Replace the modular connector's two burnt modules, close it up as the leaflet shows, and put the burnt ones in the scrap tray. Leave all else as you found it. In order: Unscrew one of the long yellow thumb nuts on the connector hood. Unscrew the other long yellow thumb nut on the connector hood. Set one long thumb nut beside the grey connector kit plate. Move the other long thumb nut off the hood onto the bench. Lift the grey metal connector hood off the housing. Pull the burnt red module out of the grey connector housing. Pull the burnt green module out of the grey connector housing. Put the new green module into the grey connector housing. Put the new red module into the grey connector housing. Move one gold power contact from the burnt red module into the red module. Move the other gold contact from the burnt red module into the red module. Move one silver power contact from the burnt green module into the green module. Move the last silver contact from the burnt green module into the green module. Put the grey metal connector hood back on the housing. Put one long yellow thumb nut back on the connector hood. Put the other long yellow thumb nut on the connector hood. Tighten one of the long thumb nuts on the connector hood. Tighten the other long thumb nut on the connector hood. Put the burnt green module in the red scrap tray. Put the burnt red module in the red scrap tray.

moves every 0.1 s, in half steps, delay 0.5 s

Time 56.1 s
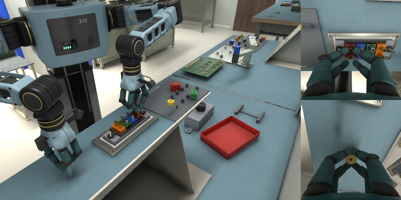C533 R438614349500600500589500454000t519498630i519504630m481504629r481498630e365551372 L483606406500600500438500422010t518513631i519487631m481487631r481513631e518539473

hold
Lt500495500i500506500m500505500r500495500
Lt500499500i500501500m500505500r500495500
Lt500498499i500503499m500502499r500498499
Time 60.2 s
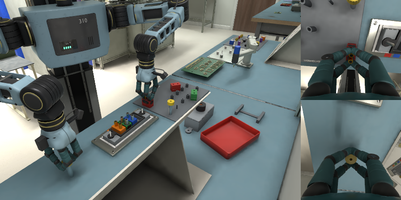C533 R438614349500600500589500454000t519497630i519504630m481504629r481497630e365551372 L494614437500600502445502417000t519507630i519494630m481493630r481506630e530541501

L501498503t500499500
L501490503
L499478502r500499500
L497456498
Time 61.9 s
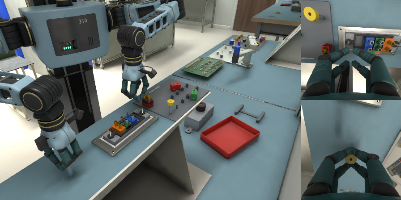C533 R438614349500600500589500454000t519497630i519504630m481504629r481497630e365551372 L479602406500600502440502420008t519512631i519488631m481488630r481511631e517536471

hold
L501500503
hold
hold
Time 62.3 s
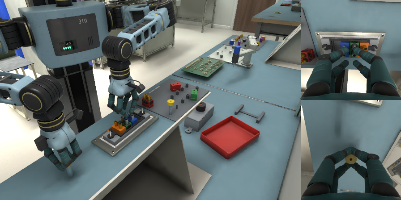C533 R438614349500600500589500454000t519498630i519504630m481504629r481498630e365551372 L474605395500600501439501421010t519513631i519487631m481487631r481513631e509539462

hold
L502500504
hold
L502500504
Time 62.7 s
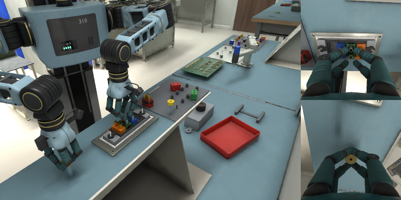C533 R438614349500600500589500454000t519497630i519504630m481504629r481497630e365551372 L474606394500600500439500421010t519513631i519487631m481487631r481513631e509539462

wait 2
L499508502499502502500
L499516502
L499522502
L501520503
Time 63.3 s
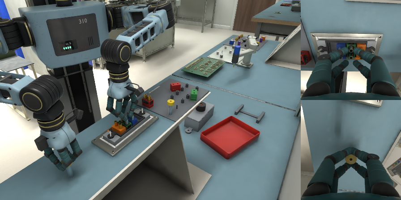C533 R438614349500600500589500454000t519497630i519504630m481504629r481497630e365551372 L474606394500600500439500421010t519513631i519487631m481487631r481513631e509540462

L499516504
L499512504t500495500i500505500m500505500r500495500
hold
L501502503500500500500t500495500i500506500m500505500
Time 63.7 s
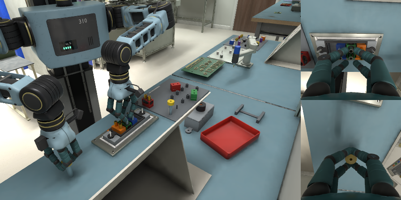C533 R438614349500600500589500454000t519497630i519504630m481504629r481497630e365551372 L474608394500600500438500421010t519513631i519487631m481487631r481513631e509541462

Lt500499500i500501500m500505500r500495500
Lt500497499i500504499m500504499r500497499
Rm500494498 Lt500492497i500511495m500510495r500490496
Lt500490495i500515492m500514492r500487493
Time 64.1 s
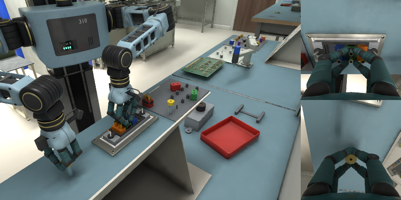C533 R438614349500600500589500454000t519497630i519504630m481504629r481497630e365551372 L474611394500600500438500421006t519511631i519489631m481489631r481511631e509542462

L501498503i500514493m500513493
L499496502
L499486502r500488494
L501472503
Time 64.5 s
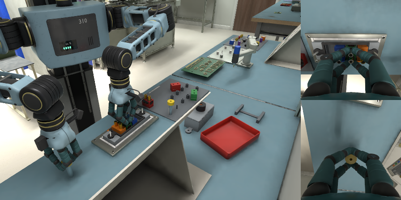C533 R438614349500600500589500454000t519497630i519504630m481504629r481497630e365551372 L474611394500600500438500421000t519508631i519491632m481492631r481508631e509542461

L501446503
L502428504
L512424503i500514493m500513493r500486493
L531438504t499491496i500516492m500515492r500484492
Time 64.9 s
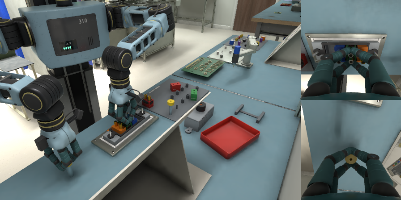C533 R438614349500600500589500454000t519498630i519504630m481504630r481497630e365551372 L474611394500600500438500421000t519507630i519493631m481494630r481508630e509542461

L565460507t499490495i500518490m500517491r500482490
L597480510
L620494511r500483491
L626506510i500517491
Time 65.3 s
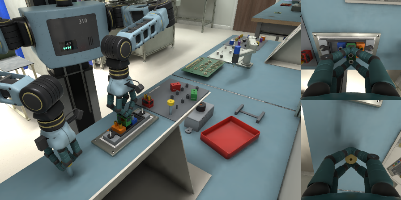C533 R438614349500600500589500454000t519498630i519504630m481504630r481497630e365551372 L475599394500600500438499421000t519506630i519493631m481494630r481507630e509537463

L610526509
L584546508
L549568506e508528506
L521576504e502530497
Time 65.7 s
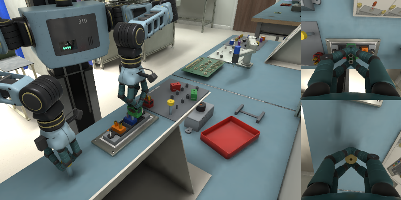C533 R438614349500600500589500454000t519498630i519504630m481504630r481497630e365551372 L489595395499600500438499421000t519506630i519493630m481494630r481507630e514536468

L505566503e499526494
L501548503
L498524503
hold
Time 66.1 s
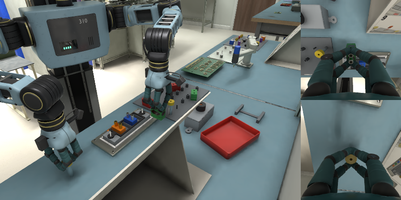C533 R438614349500600500589500454000t519498630i519504630m481504630r481497630e365551372 L506602396499600500438499421000t519506630i519493630m481494630r481507630e518540472

hold
hold
hold
L502508501503502499500
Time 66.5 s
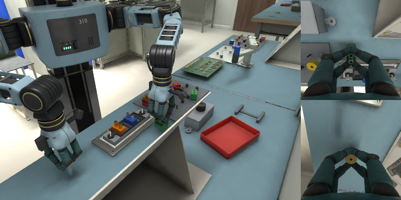C533 R438614349500600500589500454000t519498630i519504630m481504630r481498630e365551372 L507612396499600500438500421000t519506630i519494630m481494630r481507630e518544472

L502516501
L502518501
L499512502
L499506502500500500500t499494497i500511494m500511494r500489494
Lt499503500i500500499m500500499r500500499
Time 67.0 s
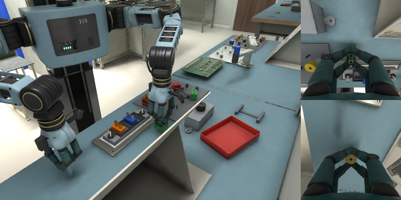C533 R438614349500600500589500454000t519498630i519504630m481504630r481498630e365551372 L507613396500600500438500422000t519506630i519494630m481494630r481507630e518544471

Lt499508501i500492501m500492501r500507501
Lt499509501i500490501m500491501r500508501
Lt500508501i500490501m500491501r500508501
Lt500503500i500495500m500496500r500504500
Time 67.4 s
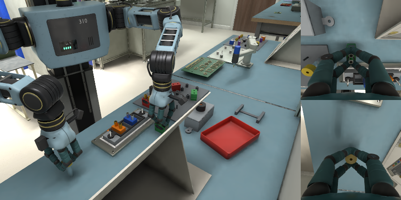C533 R438614349500600500589500454000t519498630i519504630m481504630r481498630e365551372 L507616396500600501437501422000t519507630i519494630m481493630r481507630e517546470

Li500499500m500499500r500501500
L501496503t500499500i500501500
L499488504m500501500
L499476504t500507500i500494500m500493500r500507500
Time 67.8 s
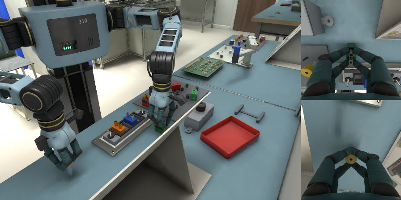C533 R438614349500600500589500454000t519497630i519504630m481504630r481498630e365551372 L507616396500600501437501422014t518516631i519485631m481485631r481515631e517546470

L503458507502498501500t500519500i500481500m500481500r500519500
L507446514502496501500t500519500i500481500m500481500r500519500
L522452536506490506500t500512500
L536466561507486512500
